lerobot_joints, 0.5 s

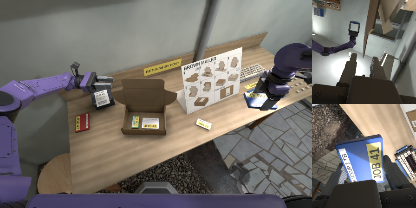R joints 158 39 -3 103 -33 -69 -54, 470 -443 1035, -1 -15 -99, 100 -8 0, 75. L joints 95 39 37 55 72 -109 89, 582 221 1020, -3 -100 0, 100 -3 -1, 30. Torso joints 793. Base. Head 0 55. Camera 122 0 1498, 57 0 -82, 0 -100 0
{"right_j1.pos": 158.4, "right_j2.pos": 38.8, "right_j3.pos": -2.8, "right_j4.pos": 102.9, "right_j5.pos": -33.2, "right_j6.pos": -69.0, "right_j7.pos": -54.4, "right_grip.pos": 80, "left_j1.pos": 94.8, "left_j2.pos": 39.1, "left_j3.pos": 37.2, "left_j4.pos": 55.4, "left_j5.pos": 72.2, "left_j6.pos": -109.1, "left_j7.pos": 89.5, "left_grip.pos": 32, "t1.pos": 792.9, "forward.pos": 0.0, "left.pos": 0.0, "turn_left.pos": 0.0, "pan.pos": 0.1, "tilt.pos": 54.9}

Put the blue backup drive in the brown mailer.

{"right_j1.pos": 147.9, "right_j2.pos": 23.8, "right_j3.pos": 10.7, "right_j4.pos": 112.7, "right_j5.pos": -33.1, "right_j6.pos": -56.2, "right_j7.pos": -38.2, "right_grip.pos": 70, "left_j1.pos": 94.8, "left_j2.pos": 39.1, "left_j3.pos": 37.2, "left_j4.pos": 55.4, "left_j5.pos": 72.1, "left_j6.pos": -109.0, "left_j7.pos": 89.4, "left_grip.pos": 32, "t1.pos": 793.0, "forward.pos": -0.2, "left.pos": 0.0, "turn_left.pos": 0.0, "pan.pos": 0.0, "tilt.pos": 54.9}
